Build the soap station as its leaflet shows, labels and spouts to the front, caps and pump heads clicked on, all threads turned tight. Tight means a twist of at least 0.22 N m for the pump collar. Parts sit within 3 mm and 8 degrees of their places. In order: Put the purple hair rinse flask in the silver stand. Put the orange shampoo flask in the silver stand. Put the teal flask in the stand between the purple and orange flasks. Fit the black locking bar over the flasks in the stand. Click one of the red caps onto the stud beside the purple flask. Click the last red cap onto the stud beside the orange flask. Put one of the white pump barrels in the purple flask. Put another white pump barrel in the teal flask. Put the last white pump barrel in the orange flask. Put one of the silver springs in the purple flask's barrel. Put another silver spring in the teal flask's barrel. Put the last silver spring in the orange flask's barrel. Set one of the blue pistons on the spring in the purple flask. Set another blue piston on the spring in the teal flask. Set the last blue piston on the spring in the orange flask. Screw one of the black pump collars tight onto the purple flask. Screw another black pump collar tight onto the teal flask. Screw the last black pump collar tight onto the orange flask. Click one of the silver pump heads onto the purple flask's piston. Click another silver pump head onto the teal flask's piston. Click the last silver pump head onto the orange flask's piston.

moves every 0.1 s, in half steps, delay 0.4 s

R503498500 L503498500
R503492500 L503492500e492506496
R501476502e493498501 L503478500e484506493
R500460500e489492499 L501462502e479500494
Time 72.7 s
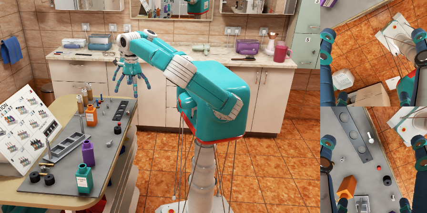C528 R448655627501600499525499403126t500427623i572500623m500572623r428500623e478614693 L466630536500600500476500597126t500573623i573500623m500427623r427500623e513590483

R502452499e490482498 L501450502e479492496
R503446500e492474496 L503446500e482486500
R503452500e493474498 L503454500e486484499
R501460502e493476498 L503460500e486484499
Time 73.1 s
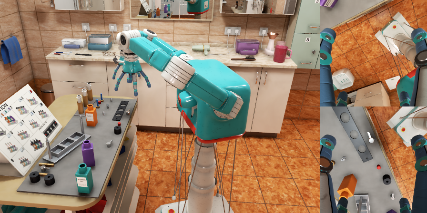C528 R448651627501600499525499403126t500427623i572500623m500572623r428500623e477614693 L466627535500600500476500597126t500573623i573500623m500427623r427500623e511590482

R501472502e494480499 L501472502e485488497
R502486499e494494499 L501486502e487500497
R502496499
hold
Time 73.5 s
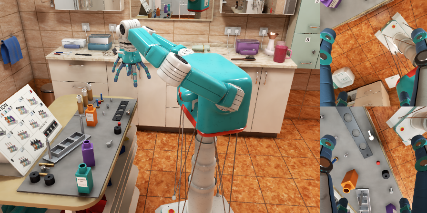C528 R448641627501600499525499403126t500427623i572500623m500572623r428500623e475609692 L466616536500600500476500597126t500573623i573500623m500427623r427500623e507588481

hold
hold
B500500499
B500500494
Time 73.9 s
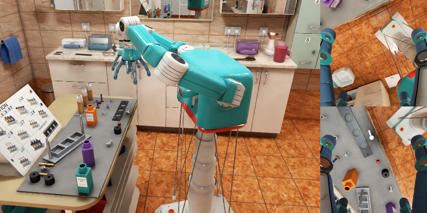C528 R448639627501600499525499403126t500427623i572500623m500572623r428500623e474607692 L466614535500600500476500597126t500573623i573500623m500427623r427500623e505587481

B500500485
B500500473
R505496503 B499499463
B499498455
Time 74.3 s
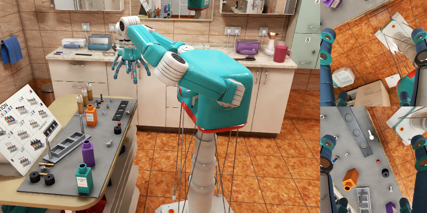C528 R448639627501600499525499403126t500427623i572500623m500572623r428500623e474607692 L466614536500600500476500597126t500573623i573500623m500427623r427500623e505587481

R501498502 L501498502 B500496447
B500495440
R500498503 B499493433
L501496502 B499491429
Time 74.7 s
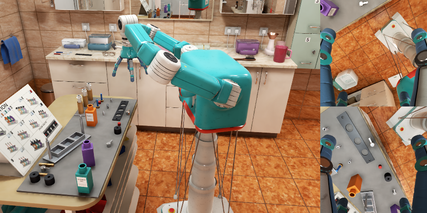C528 R453639636501600499516499401126t500427623i572500623m500572623r428500623e483607697 L463614543500600500484500599126t500573623i573500623m500427623r427500623e499587484

B499489426
B499486425
B499484423
R503498500 B499481426
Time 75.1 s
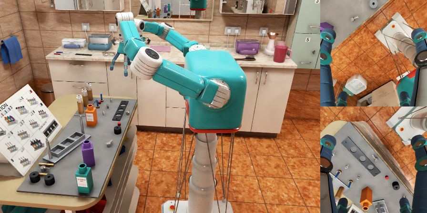C528 R466639653501600499497499400126t500427623i572500623m500572623r428500623e505607707 L458614560500600500503500600126t500573623i573500623m500427623r427500623e483587495

B498478430
B499475431
L502498499 B500473429
B501470435
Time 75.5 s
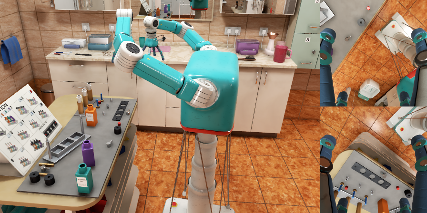C528 R485639671500600499474499404126t500427623i572500623m500572623r428500623e536607714 L456614583500600500527500596126t500573623i573500623m500427623r427500623e465587514

B502468445
B504466449
B505464463
R498498501 B505463482
